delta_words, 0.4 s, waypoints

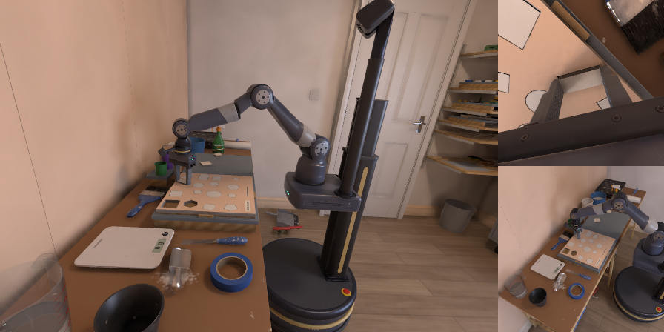R -253 403 893, 0 100 0, -88 0 48, 51. Base. Camera 484, 2 34 94, 100 -7 0

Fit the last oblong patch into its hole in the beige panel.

R right 0 tipaway 0 open 15 B500500500
